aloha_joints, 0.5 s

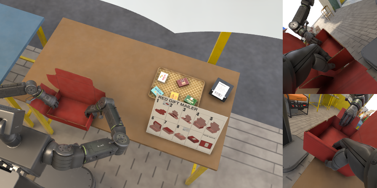R joints 49 43 -72 87 101 -67 -59, 430 -140 833, -24 -2 -97, -6 100 -1, 21, tips 10 25 103, 16 59 105, 4 59 105, -10 60 102, -24 61 91. L joints 44 51 -71 108 90 -50 -52, 401 105 855, -1 -8 -100, 3 100 -8, 0, tips 13 -32 104, 18 -42 105, 4 -44 104, -11 -44 103, -23 -40 92. Torso joints 771. Base. Camera -138 -606 2533, 44 12 -89, 34 -94 4
[0.773, 0.896, -1.243, 1.876, 1.576, -0.880, -0.901, 0.00, 0.013, -0.032, 0.104, 0.018, -0.042, 0.105, 0.004, -0.044, 0.104, -0.011, -0.044, 0.103, -0.023, -0.040, 0.092, 0.860, 0.759, -1.257, 1.516, 1.764, -1.169, -1.034, 0.26, 0.010, 0.025, 0.103, 0.016, 0.059, 0.105, 0.004, 0.059, 0.105, -0.010, 0.060, 0.102, -0.024, 0.061, 0.091, 0.771, 0.000, 0.000, 0.000]

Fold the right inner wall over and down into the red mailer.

[0.771, 0.896, -1.243, 1.875, 1.575, -0.876, -0.902, 0.00, 0.013, -0.045, 0.099, 0.018, -0.037, 0.104, 0.004, -0.038, 0.101, -0.010, -0.039, 0.100, -0.023, -0.041, 0.092, 0.800, 0.791, -1.241, 1.582, 1.623, -0.972, -1.111, 0.00, 0.015, 0.045, 0.096, 0.017, 0.048, 0.102, 0.004, 0.052, 0.103, -0.010, 0.054, 0.102, -0.023, 0.056, 0.091, 0.772, 0.000, 0.000, 0.000]
